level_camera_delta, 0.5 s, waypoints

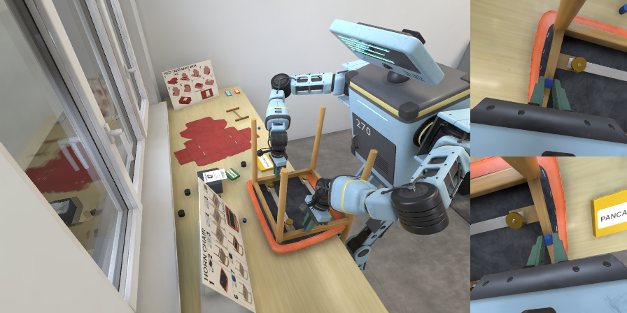R 153 859 931, -1 100 1, -23 -1 97, 17. L 233 857 611, -27 96 -6, -24 -1 97, 17. Base. Camera 945, -4 62 78, 100 6 0

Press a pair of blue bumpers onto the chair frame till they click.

R499502499500500500514 L500500500500500500483 B500500500
